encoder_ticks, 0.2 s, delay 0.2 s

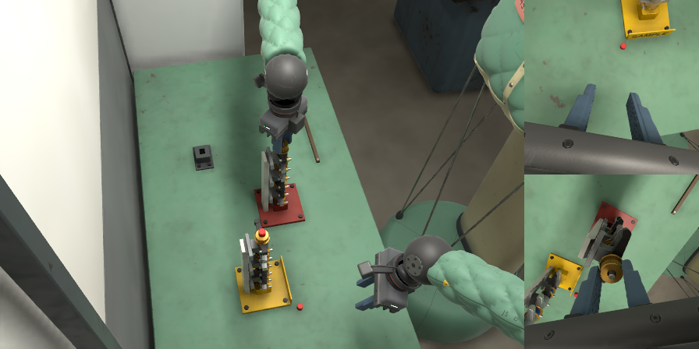R joints 78 32 -90 113 78 -88 -48, 659 -3 1032, 0 0 -100, -77 -63 0, 27. L joints 100 74 -134 133 43 -47 -123, 565 349 940, 39 -15 -91, -35 -94 0, 40. Torso joints 820. Base. Camera 856 728 1981, -12 -56 -82, -98 20 0
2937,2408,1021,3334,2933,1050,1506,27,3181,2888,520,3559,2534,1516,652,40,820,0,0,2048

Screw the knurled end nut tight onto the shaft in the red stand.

2904,2407,1058,3334,2915,1021,2102,19,3181,2888,520,3559,2533,1516,652,40,820,0,0,2048
